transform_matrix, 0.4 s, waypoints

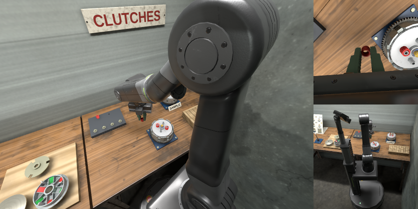R 78 423 970, 0 1 -100, 69 -72 -1, 17. Base. Head 50 45. Camera -118 64 1476, 46 54 -71, 77 -64 0
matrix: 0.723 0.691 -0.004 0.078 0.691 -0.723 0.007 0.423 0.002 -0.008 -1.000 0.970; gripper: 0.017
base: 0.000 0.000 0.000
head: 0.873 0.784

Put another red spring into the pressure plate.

matrix: 0.812 0.584 -0.003 0.153 0.584 -0.812 -0.006 0.348 -0.006 0.003 -1.000 0.981; gripper: 0.000
